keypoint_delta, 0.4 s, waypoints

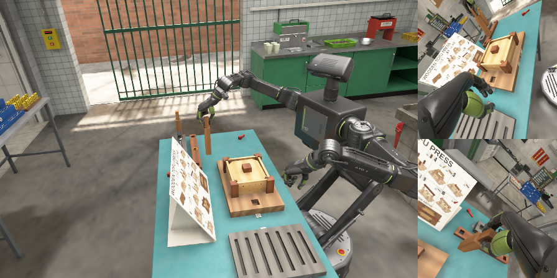R -49 640 1300, -1 100 0, -99 -1 -13, 15, tips 15 32 124, 23 63 125, 6 62 125, -9 41 57, -21 39 52. L 294 706 851, 1 100 0, 79 -1 -61, 19, tips 15 -30 125, 24 -64 126, 6 -64 125, -10 -41 66, -22 -39 59. Base. Camera 903, -3 49 87, 100 6 0

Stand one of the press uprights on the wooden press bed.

R608495469489500498518501502t501516495i499492497m500491497r499501499l500501499 L500500500504500498497500503t500501500m500499500r500500500l500500500 B500500500
